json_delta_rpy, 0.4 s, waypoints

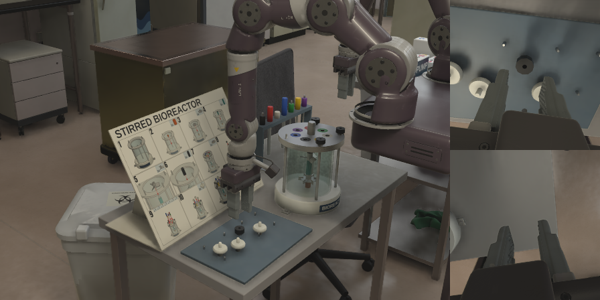R 414 -315 233, 0 0 -100, -1 -100 0, 30. L 369 266 78, 0 0 -100, -5 -100 0, 37. Base. Camera -407 1241 782, 59 -70 -40, -76 -65 0

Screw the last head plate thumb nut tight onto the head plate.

{"right": {"position": {"x": 0.0, "y": -0.1, "z": -0.1}}, "left": {"position": {"x": 0.5, "y": 0.1, "z": -47.7}, "rotation": {"roll": 0.1, "pitch": -0.3, "yaw": -0.1}}, "base": {"forward": 0.0, "left": 0.1, "turn_left": 0.0}}
